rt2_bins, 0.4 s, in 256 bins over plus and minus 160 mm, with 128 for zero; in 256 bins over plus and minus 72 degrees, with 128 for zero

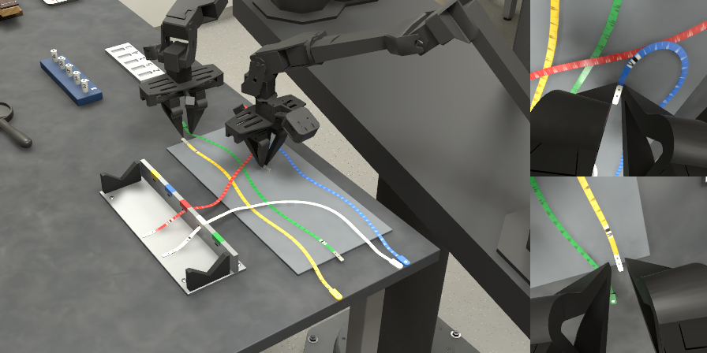R 469 -92 38, 0 0 -100, 99 16 0, 16. L 365 33 17, 1 -1 -100, -95 -30 0, 6. Camera 842 1137 859, -32 -74 -59, -92 39 1

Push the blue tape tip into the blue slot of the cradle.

0 128 128 128 128 128 128 191 129 129 131 129 129 123 234
